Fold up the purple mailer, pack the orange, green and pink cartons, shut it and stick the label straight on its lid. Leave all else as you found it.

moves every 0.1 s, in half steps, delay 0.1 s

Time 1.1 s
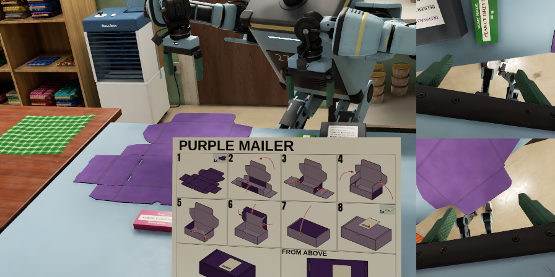C528 R465634614500600499421501561110e442592687 L555647572500600501421499562110e628603548

hold
B501499501
B502496503
B505492506
B508488509
B510484512
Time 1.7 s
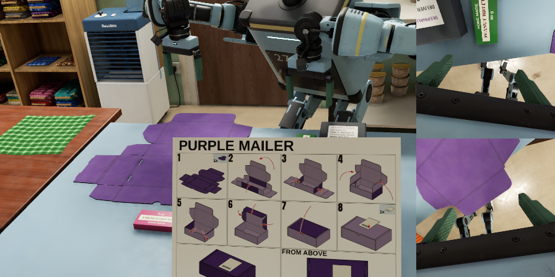C528 R464634613500600499420501561110e440592686 L554647572500600501421499561110e627603549

B512481514
B514478517
B516475520
B518472522
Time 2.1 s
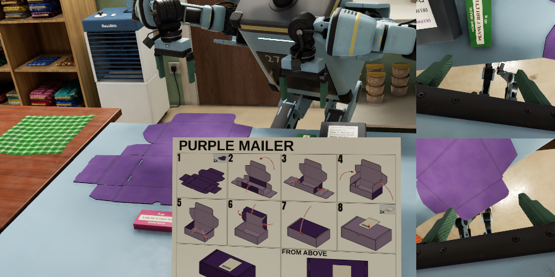C528 R457634609500600499418501557110e430592680 L549647572500600501418499558110e623603552

B520470523
B522467525
B523466527
B524464528
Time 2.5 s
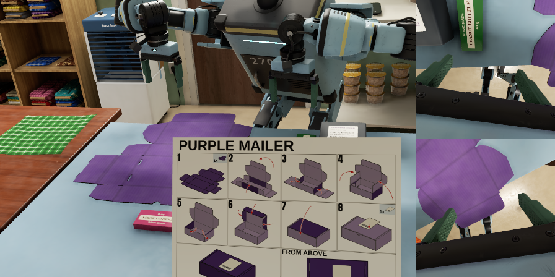C528 R448634601500600499414501551110e415592671 L542647571500600501414499552110e617603556

B524463528
B524463529
B525463529
B525463529
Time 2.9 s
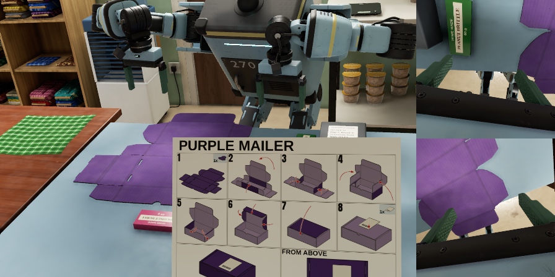C528 R437634592500600499410501544110e398592657 L534647569500600501411499545110e609603561

B524464528
B523465528
B523466527
B522467525
